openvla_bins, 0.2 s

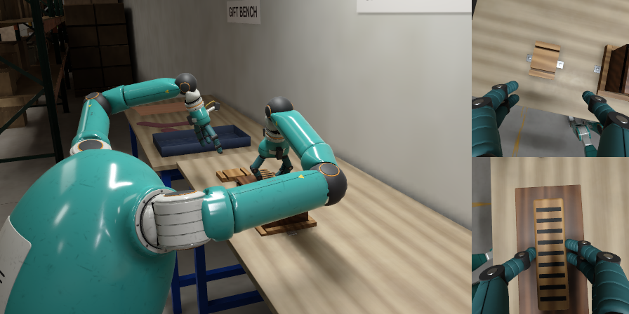R 100 61 1379, -7 80 60, 95 -13 28, 42, tips 0 -29 145, 12 30 146, -12 30 146. L -83 -41 1611, 34 83 44, 46 26 -85, 100, tips 0 60 146, 12 -58 147, -12 -58 147. Base. Camera 594, -4 -95 -31

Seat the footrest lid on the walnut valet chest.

128 133 130 128 128 128 54 128 128 128 128 128 128 128 128 128 128 128 128 128 128 128 203 128 128 128 128 128 128 128 128 128 128 128 128
